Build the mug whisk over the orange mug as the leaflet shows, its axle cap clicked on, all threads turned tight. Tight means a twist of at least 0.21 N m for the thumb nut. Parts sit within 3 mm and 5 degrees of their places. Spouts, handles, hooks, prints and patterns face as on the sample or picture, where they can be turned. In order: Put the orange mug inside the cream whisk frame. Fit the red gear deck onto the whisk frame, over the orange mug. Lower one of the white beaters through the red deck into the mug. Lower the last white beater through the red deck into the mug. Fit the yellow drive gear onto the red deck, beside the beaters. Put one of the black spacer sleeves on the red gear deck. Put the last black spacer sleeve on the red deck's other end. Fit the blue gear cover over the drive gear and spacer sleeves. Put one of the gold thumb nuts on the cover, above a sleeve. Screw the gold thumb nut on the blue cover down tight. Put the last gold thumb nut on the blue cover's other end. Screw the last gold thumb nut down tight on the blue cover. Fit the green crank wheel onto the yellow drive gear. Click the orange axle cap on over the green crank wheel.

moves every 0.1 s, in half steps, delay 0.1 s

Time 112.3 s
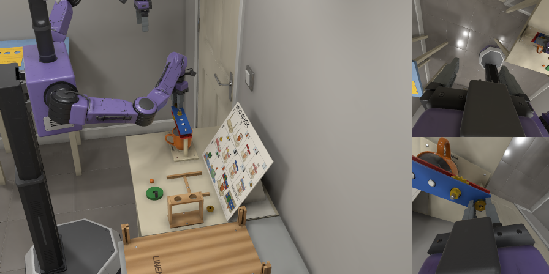C534 R472762696500600500430500571025e445721618 L427695764500600500536500407094e346659765

R500500500500632500500
R500500500500632500500e505478494
R500500500500632500500
R500500500500634500500e504478495
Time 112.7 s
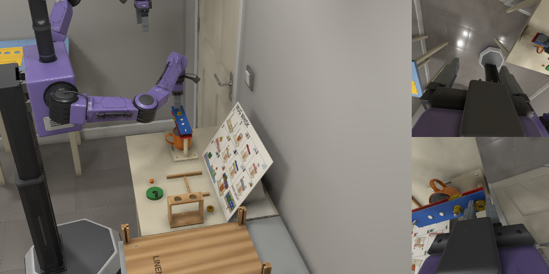C534 R472762696500600500499500600025e446716617 L427695764500600500536500407094e345659765

R500500500500632500500
R500500500500632500500e503478497
R500500500500632500500
R500500500500632500500e503474499
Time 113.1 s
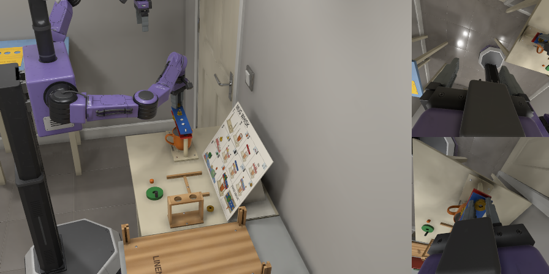C534 R472762696500600500569500572025e447712616 L427695764500600500536500407094e345659765

R500500500500632500500e502474496
R500500500500632500500
R498500499500634500500e502474501
R498500499500634500500
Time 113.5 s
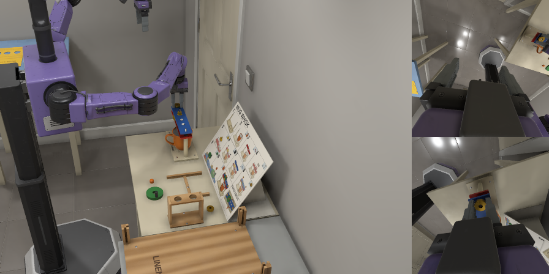C534 R472762696500600500600500503025e447708616 L427695764500600500536500407094e345659765

R498500499500632500500e500476500
R498500499500632500500
R498500499500632500500e498472504
R498500499500632500500
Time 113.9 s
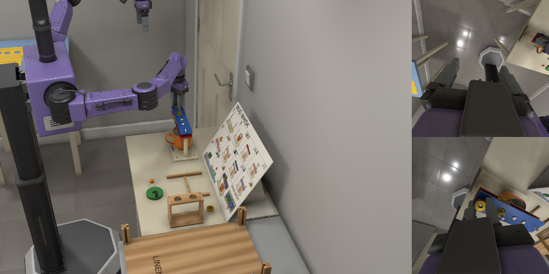C534 R472762696500600500573500432025e447703616 L427695764500600500536500407094e346659765

R498500499500632500500e497470503
R498500499500632500500
R498500499500632500500e496474505
R498500499500632500500
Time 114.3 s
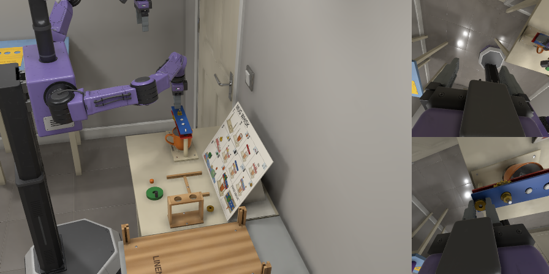C534 R472762696500600500505500400025e447697616 L427695764500600500536500407094e345659765

R498500499500632500500e495476506
R500500500500624500500
R498500499500608500500
R500500500500578500500
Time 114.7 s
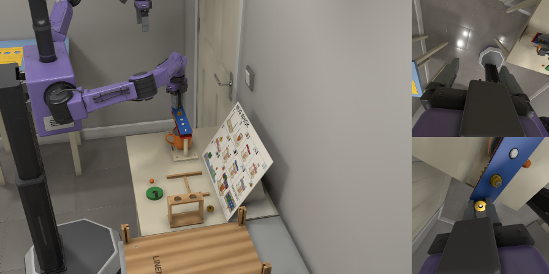C534 R472762696500600500435500424025e446693617 L427695764500600500536500407094e346659765

R500500500500544500500
hold
hold
hold
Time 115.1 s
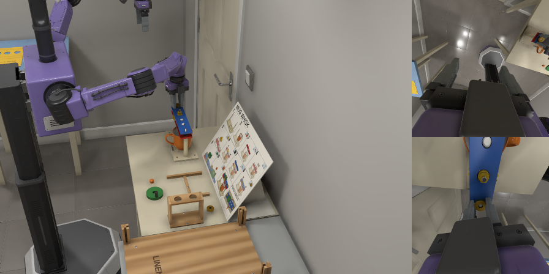C534 R472762696500600500413500451025e445690619 L427695764500600500536500407094e345659765

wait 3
R500502500
hold
hold
R500502500500500500514
hold
hold
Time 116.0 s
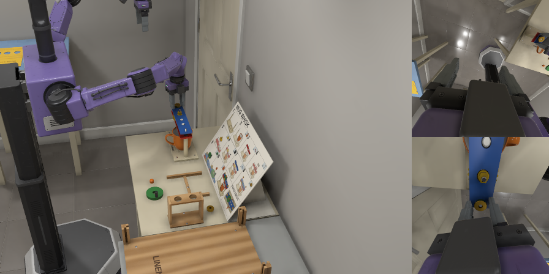C534 R472762696500600500413500451039e445690619 L427695764500600500536500407094e345659765

hold
R498498499500486500500
R498498499500462500500
R500500500500430500500
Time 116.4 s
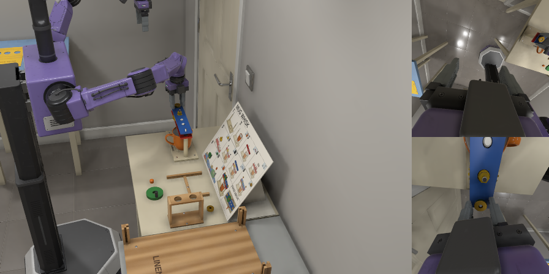C534 R472762696500600500414500448039e445690619 L427695764500600500536500407094e345659765

R500500500500400500500e508524493
R500500500500380500500
R501500498500372500500e509532491
R501500498500368500500
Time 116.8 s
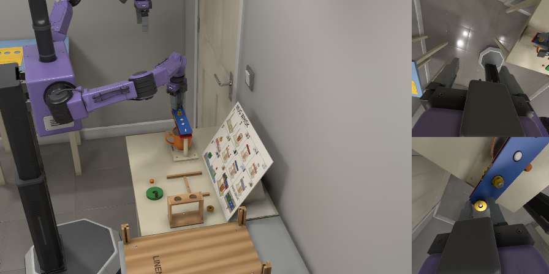C534 R472762696500600500456500410039e446693618 L427695764500600500536500407094e345659765

R500500500500368500500e507538494
R500500500500368500500
R500500500500368500500e505536498
R500500500500368500500
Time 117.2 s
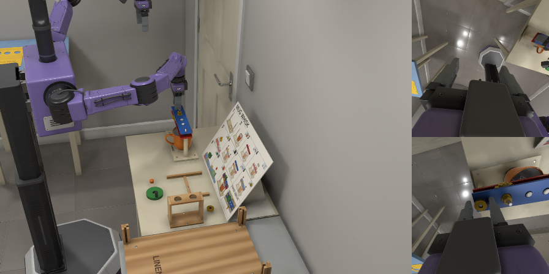C534 R472762696500600500531500405039e447698616 L427695764500600500536500407094e345659765

R500500500500368500500e503532499
R500500500500368500500
R498500499500368500500e503532499
R500500500500368500500
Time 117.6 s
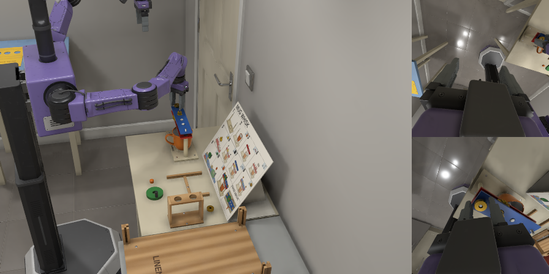C534 R472762696500600500589500454039e447703616 L427695764500600500536500407094e345659765

R500500500500368500500e499530502
R500500500500368500500
R500500500500368500500e497530501
R498502499501370498500
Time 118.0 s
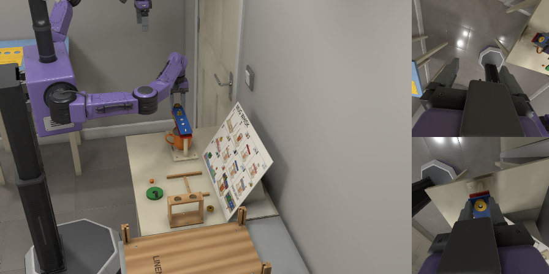C534 R472762696499600500596501529039e447708616 L427695764500600500536500407094e346659765

R500500500501370498500e497532501
R501500498501368498500
R500500500500368500500e496528505
R500500500500368500500
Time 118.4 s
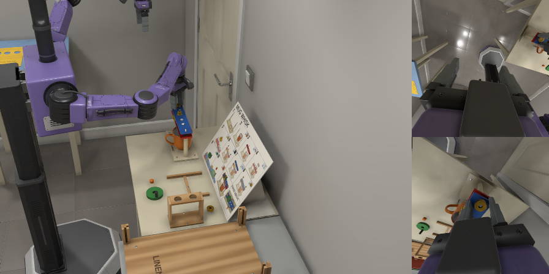C534 R472762696500600500548500587039e447713616 L427695764500600500536500407094e345659765

R500500500500368500500e495526506
R500500500500378500500
R500500500500394500500e494524504
R498500499500422500500
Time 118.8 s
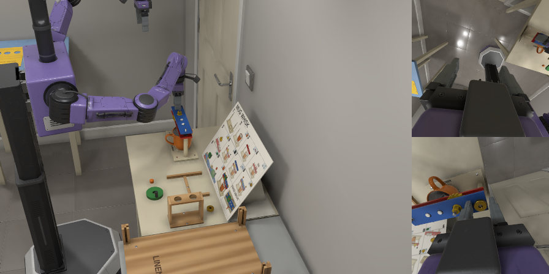C534 R472762696500600500476500597039e446717617 L427695764500600500536500407094e345659765

hold
R500500500500482500500
hold
R500500500500500500471
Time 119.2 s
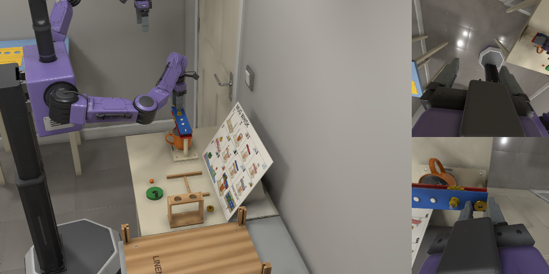C534 R472762696500600500451500587039e446719617 L427695764500600500536500407094e345659765

hold
hold
hold
R500500500500514500500
R500500500500538500500
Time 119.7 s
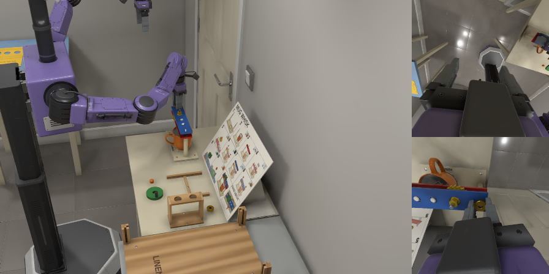C534 R472762696500600500451500587025e446719617 L427695764500600500536500407094e346659765

R500500500500570500500e502492496
R500500500500598500500
R500500500500616500500e504482495
R500500500500626500500
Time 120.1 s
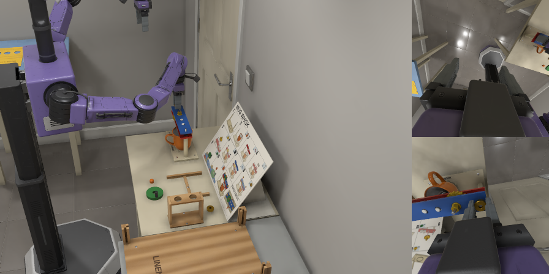C534 R472762696500600500482500598025e446717617 L427695764500600500536500407094e346659765

R500500500500630500500e504478495
R500500500500630500500
R500500500500630500500e502478495
R500500500500630500500
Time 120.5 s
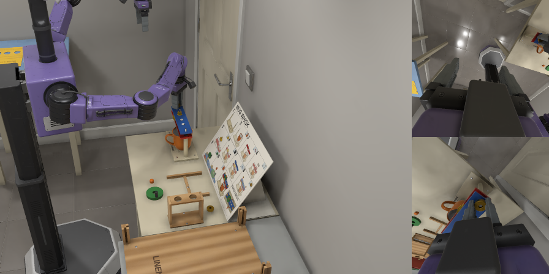C534 R472762696500600500554500584025e447713616 L427695764500600500536500407094e346659765

R500500500500630500500e503474499
R500500500500630500500
R500500500500630500500e501478498
R500500500500630500500
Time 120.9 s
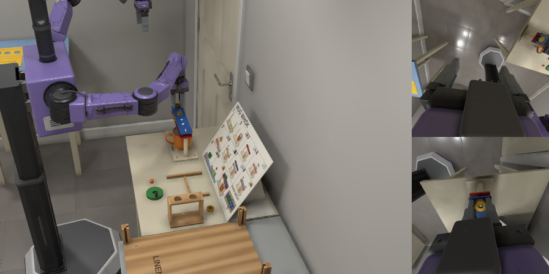C534 R472763696500600500597500524025e447708616 L427695764500600500536500407094e346659765

R500500500500630500500e500476504
R500500500500630500500
R500500500500630500500e499474506
R500500500500630500500
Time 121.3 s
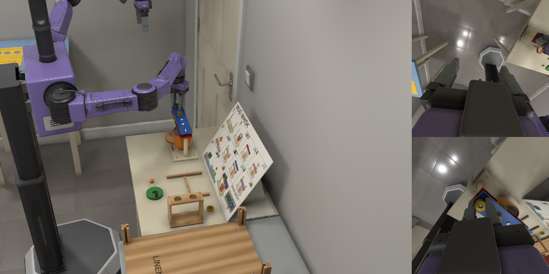C534 R472763696500600500587500451025e447704616 L427695764500600500536500407094e345659765

R500500500500630500500e498472505
R500500500500630500500
R500500500500630500500e496474505
R500500500500630500500
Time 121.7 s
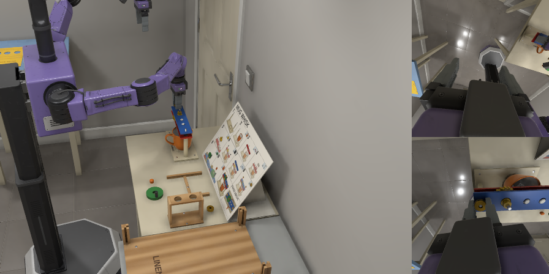C534 R472763696500600500529500404025e447698616 L427695764500600500536500407094e345659765

R500500500500620500500e495476506
R500500500500604500500
R500500500500576500500
R500500500500544500500
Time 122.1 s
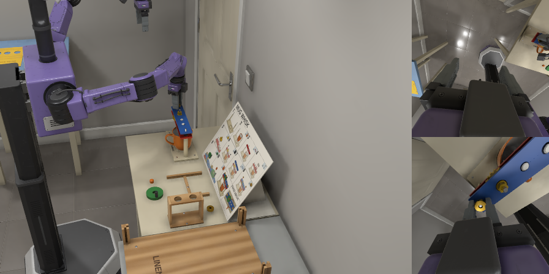C534 R472763696500600500460500408025e446694617 L427695764500600500536500407094e346659765

hold
hold
hold
R500500500500502500515
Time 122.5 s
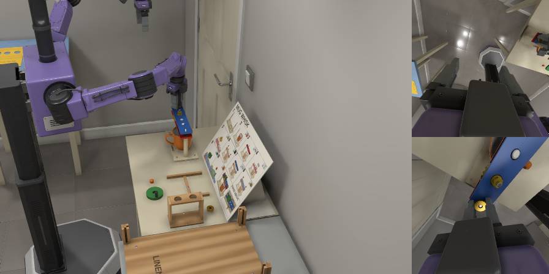C534 R472763696500600500444500417025e445692618 L427695764500600500536500407094e345659765

hold
hold
hold
R500498500
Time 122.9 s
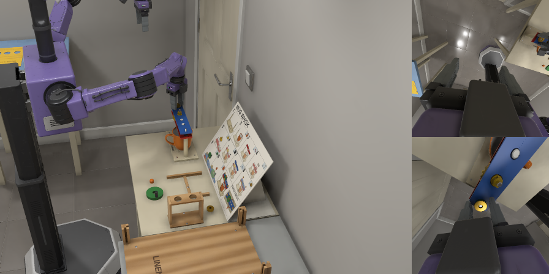C534 R472763696500600500443500418040e445692618 L427695764500600500536500407094e345659765

R500488500
R499472497
R500444496e498478490
R503420488500498500500e498468481
R511410461500492500500e501460459
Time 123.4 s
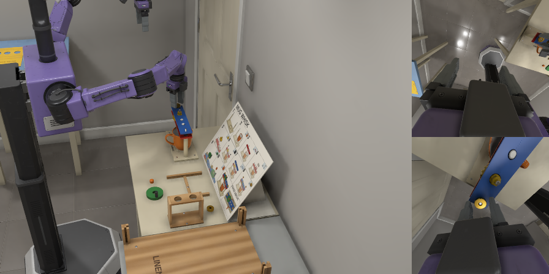C534 R472759696500600500443500418040e445690617 L427695764500600500536500407094e345659765

R521418430500486500500e507462433
R531452400500482500500e512478407
R536488382500478500500e514500392
R539520372499476502500e512516387
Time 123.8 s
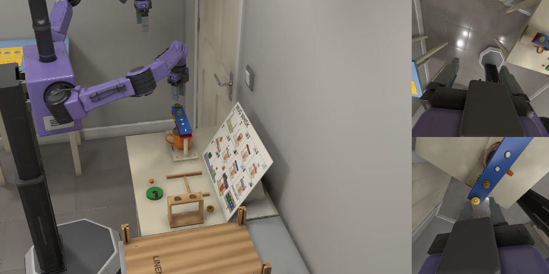C534 R474745687501600500448500414040e446684608 L427695764500600500536500407094e346659765

R539534371499476502500e508526387
R539540371499476502500e500528390
R537540372499476502500e494534394
R537538372500476500500e487530399
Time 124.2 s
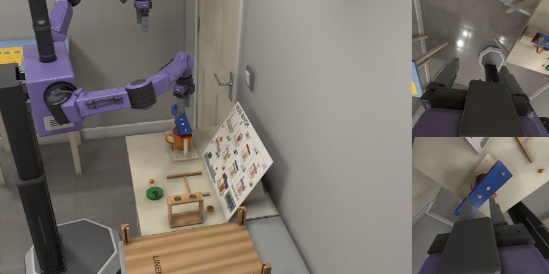C534 R481749666500600501461501408040e448688588 L427695764500600500536500407094e345659765

R537538372498476499503e483536407
R539540372498476499500
R539538372497476501500
R539538372499476502500
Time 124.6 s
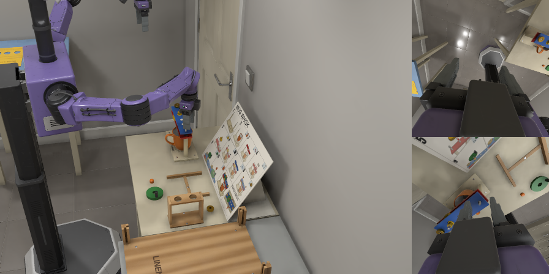C534 R488756644500600500474501403043e445693571 L427695764500600500536500407094e345659765

R539538372500476500500e469530429
R537538372500476500500e465530431
R539538372498476499500e468532441
R539538372498476499500
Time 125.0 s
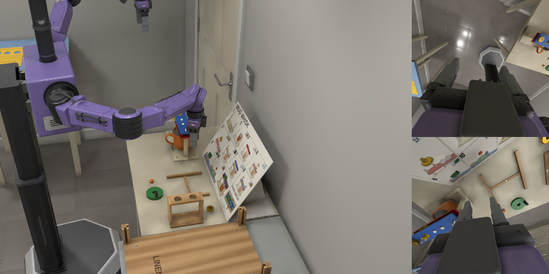C534 R494762622500600501488501401043e440698559 L427695764500600500536500407094e345659765

R538538374498476499500
R538538374500476500500
R538538374500476500500
R539538372500476500500
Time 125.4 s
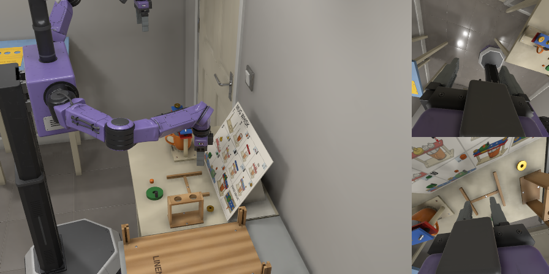C534 R501769601500600500503500400043e434702551 L427695764500600500536500407094e345659765

R539540372498476499500e485520480
R535552380498476499500e490524489
R531568393498478499500
R523584420498484499500
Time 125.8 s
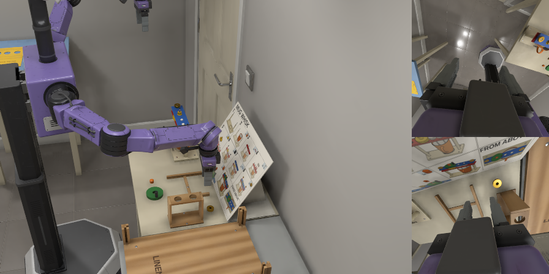C534 R507776580499600500517500401043e431705547 L427695764500600500536500407094e346659765

R517590448499490497500
R507578475
R504556491
R501530498
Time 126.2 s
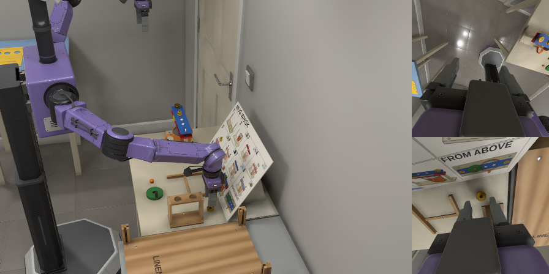C534 R510790568500600500524500403043e433710549 L427695764500600500536500407094e346659765

R500514500500500500500
hold
hold
hold
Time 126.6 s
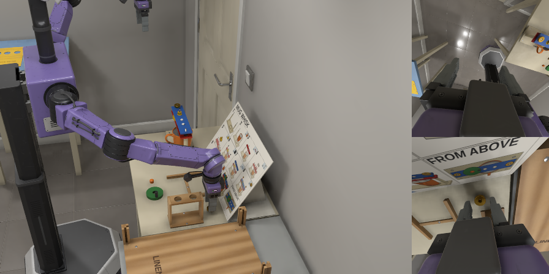C534 R511794568500600500524500403043e434711550 L427695764500600500536500407094e346659765

R499510502
R499520502
R500530500
R500530500
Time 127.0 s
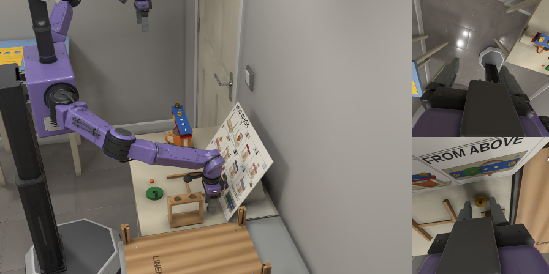C534 R510796568500600500524500403043e434711550 L427695764500600500536500407094e346659765

R500522500
hold
hold
R500498500500500500469
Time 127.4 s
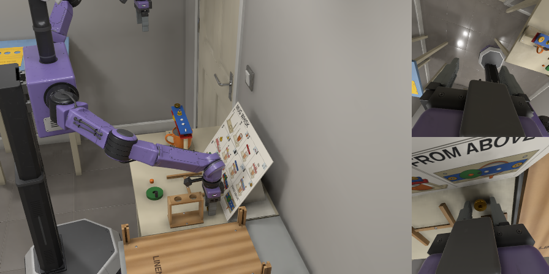C534 R511800568500600500524500403043e435713551 L427695764500600500536500407094e346659765

hold
hold
R500500500
R500498500
R499486502
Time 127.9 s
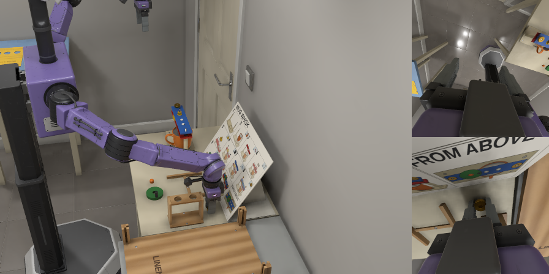C534 R511800568500600500524500403025e435713551 L427695764500600500536500407094e346659765

R498470504500498500500
R496446514500494500500e487484485
R489426528500488500500e485478480
R481420555500480500500e483478479
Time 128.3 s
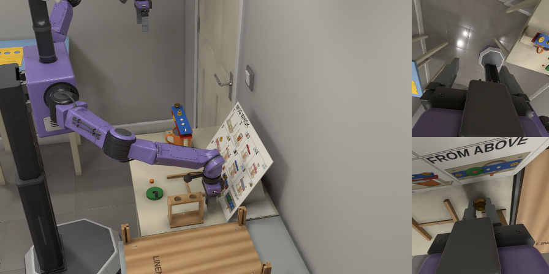C534 R510794569500600500526500403025e434711550 L427695764500600500536500407094e346659765

R473428578500472500500
R465436601499462502500
R461440614499458502500
R459442624499454502500
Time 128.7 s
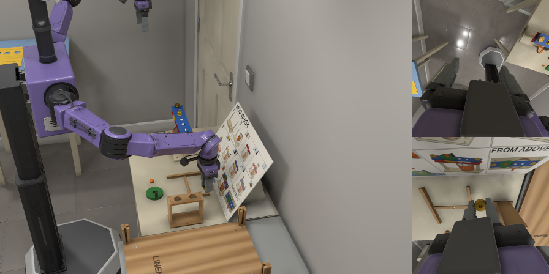C534 R506782582500600500542500409025e432708547 L427695764500600500536500407094e346659765

R457444628500454500500e518484519
R457442628502452501500e521488525
R455442627502452501500
R456444625502452501500
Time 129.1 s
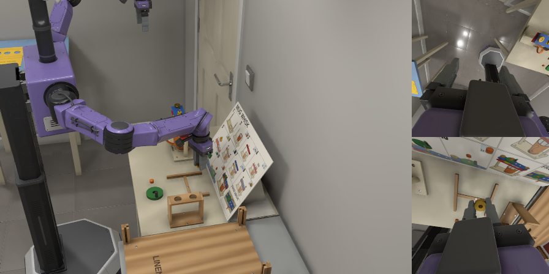C534 R499772604500600500565500424025e434705550 L427695764500600500536500407094e346659765

R458444626500454500500
R459444624500454500500e534478555
R459442624500454500500e535480562
R458444621500454500500e534482566
